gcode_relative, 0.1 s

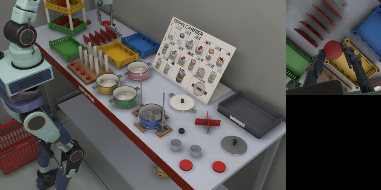R 558 128 182, 8 13 -99, 84 -55 0, 49. Base. Camera -351 -1339 1011, 49 61 -63, 78 -63 0

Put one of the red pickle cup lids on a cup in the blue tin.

G91 G1 X-6.4 Y-21.1 Z8.9 A-0.1 B0.0 C-2.0 S39.8
